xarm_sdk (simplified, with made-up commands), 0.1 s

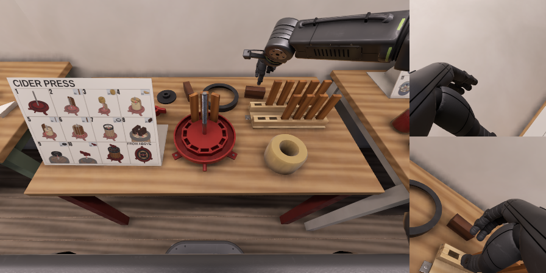R 644 -188 204, 0 0 -100, 98 -18 0, 28, tips 13 19 105, 20 59 105, 6 59 105, -9 34 56, -18 33 50. L 450 404 419, 55 -27 -79, -71 34 -62, 81, tips 13 10 103, 18 -89 104, 3 -90 105, -11 -90 102, -24 -88 86. Base. Head 0 54. Camera 126 1 586, 58 0 -81, 0 -100 0
right.set_servo_cartesian([644.1, -188.5, 203.6, 179.8, -0.2, 79.9])
right.set_gripper_position(290)
right.move_thumb(12.6, 19.2, 104.7)
right.move_index(19.8, 59.5, 105.3)
right.move_middle(5.6, 59.3, 105.4)
right.move_ring(-8.6, 34.1, 55.6)
right.move_little(-17.8, 33.2, 49.8)
left.set_servo_cartesian([450.3, 403.6, 419.4, -142.0, -0.2, -115.5])
left.set_gripper_position(850)
left.move_thumb(12.6, 10.3, 103.3)
left.move_index(17.7, -89.0, 104.3)
left.move_middle(3.4, -89.5, 105.3)
left.move_ring(-10.5, -90.1, 102.1)
left.move_little(-23.7, -87.9, 85.7)
base.move(0.0, 0.0, 0.0)
head.move(-0.1, 54.5)

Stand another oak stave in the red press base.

right.set_servo_cartesian([675.1, -258.1, 191.0, 179.6, -0.2, 88.4])
right.set_gripper_position(286)
right.move_thumb(12.8, 19.2, 104.7)
right.move_index(19.8, 59.3, 105.3)
right.move_little(-17.9, 33.2, 49.7)
left.set_servo_cartesian([450.3, 403.9, 419.5, -142.0, -0.2, -115.5])
base.move(-0.1, 0.1, 0.0)
